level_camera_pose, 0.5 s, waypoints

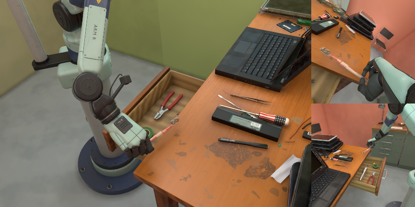R -105 649 476, 10 99 -1, 75 -8 -66, 0, tips 19 36 106, 19 55 108, 6 45 63, -10 43 56, -22 41 51. Camera 1447, -7 70 71, 100 10 0
R474662369510599499575492434000t500500500i500500500m500500500r500500500l500500500

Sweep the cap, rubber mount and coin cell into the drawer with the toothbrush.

R486668363502600502573500432000t502519488i503483487m500499501r500499501
